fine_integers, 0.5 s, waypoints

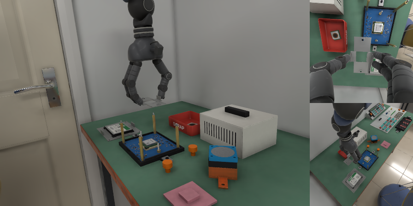R 597 185 126, 1 1 -100, -99 -11 -1, 62, tips 0 -42 176, 15 42 178, -15 42 178. Camera 363 -451 277, 35 90 -25, 92 -38 -8
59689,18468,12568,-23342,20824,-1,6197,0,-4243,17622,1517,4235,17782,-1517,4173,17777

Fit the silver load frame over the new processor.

54983,8932,9634,-23424,20892,44,4742,0,-2692,17322,1517,2961,17589,-1517,3003,17589
